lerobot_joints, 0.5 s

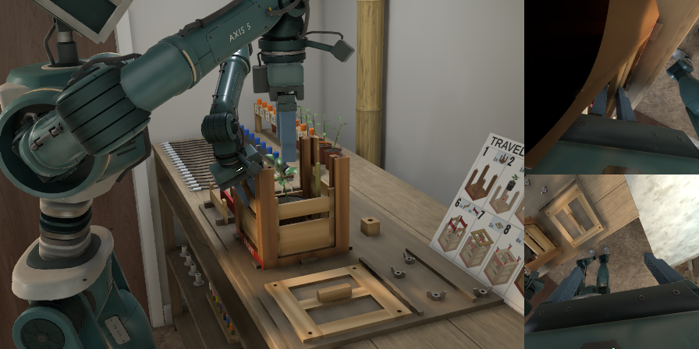R joints 125 56 -97 96 113 -110 43, 422 -299 396, 0 0 -100, 0 -100 0, 110. L joints 109 18 -119 125 82 -85 35, 360 118 144, 26 35 -90, -89 -28 -37, 17. Torso joints 471. Base. Camera 375 -1131 638, 1 94 -33, 100 -3 -4
{"right_j1.pos": 125.4, "right_j2.pos": 56.0, "right_j3.pos": -97.0, "right_j4.pos": 95.9, "right_j5.pos": 112.7, "right_j6.pos": -110.3, "right_j7.pos": 42.7, "right_grip.pos": 100, "left_j1.pos": 109.2, "left_j2.pos": 17.8, "left_j3.pos": -119.2, "left_j4.pos": 124.5, "left_j5.pos": 82.1, "left_j6.pos": -84.9, "left_j7.pos": 34.8, "left_grip.pos": 15, "t1.pos": 470.9, "forward.pos": 0.0, "left.pos": 0.0, "turn_left.pos": 0.0}

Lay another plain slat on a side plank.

{"right_j1.pos": 125.4, "right_j2.pos": 56.0, "right_j3.pos": -96.9, "right_j4.pos": 95.9, "right_j5.pos": 112.7, "right_j6.pos": -110.4, "right_j7.pos": 42.7, "right_grip.pos": 100, "left_j1.pos": 109.2, "left_j2.pos": 17.5, "left_j3.pos": -119.1, "left_j4.pos": 124.5, "left_j5.pos": 82.5, "left_j6.pos": -85.1, "left_j7.pos": 34.8, "left_grip.pos": 24, "t1.pos": 470.4, "forward.pos": 0.0, "left.pos": -0.2, "turn_left.pos": 0.0}
